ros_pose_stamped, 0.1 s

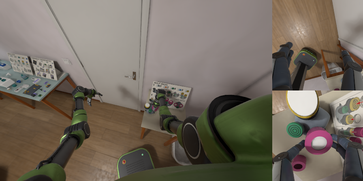R 507 -382 892, 9 -10 -99, 67 -73 14, 60, tips 0 -38 144, 12 40 146, -12 40 146. L 717 222 1031, 5 0 -100, 55 -84 3, 126, tips 0 75 145, 12 -74 147, -12 -74 147. Base. Camera 107 -23 1832, 59 -19 -79, -30 -95 0
right_pose: {position: {x: 0.5068, y: -0.3821, z: 0.8919}, orientation: {x: 0.930, y: 0.362, z: 0.025, w: 0.064}}
right_gripper: {position: 0.0603}
right_thumb: {thumb_x: 0.0000, thumb_y: -0.0375, thumb_z: 0.1441}
right_index: {index_x: 0.0115, index_y: 0.0403, index_z: 0.1462}
right_middle: {middle_x: -0.0115, middle_y: 0.0396, middle_z: 0.1462}
left_pose: {position: {x: 0.7168, y: 0.2217, z: 1.0308}, orientation: {x: 0.958, y: 0.285, z: 0.022, w: 0.008}}
left_gripper: {position: 0.1261}
left_thumb: {thumb_x: 0.0000, thumb_y: 0.0752, thumb_z: 0.1454}
left_index: {index_x: 0.0115, index_y: -0.0741, index_z: 0.1465}
left_middle: {middle_x: -0.0115, middle_y: -0.0741, middle_z: 0.1465}
base: {forward: 0.0000, left: 0.0000, turn_left: 0.000}

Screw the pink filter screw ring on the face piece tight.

right_pose: {position: {x: 0.5059, y: -0.3829, z: 0.8899}, orientation: {x: 0.929, y: 0.365, z: 0.025, w: 0.064}}
right_gripper: {position: 0.0613}
right_thumb: {thumb_x: 0.0000, thumb_y: -0.0395, thumb_z: 0.1442}
right_index: {index_x: 0.0115, index_y: 0.0419, index_z: 0.1463}
right_middle: {middle_x: -0.0115, middle_y: 0.0412, middle_z: 0.1463}
left_pose: {position: {x: 0.7171, y: 0.2215, z: 1.0305}, orientation: {x: 0.958, y: 0.285, z: 0.022, w: 0.008}}
base: {forward: -0.0001, left: 0.0000, turn_left: 0.000}
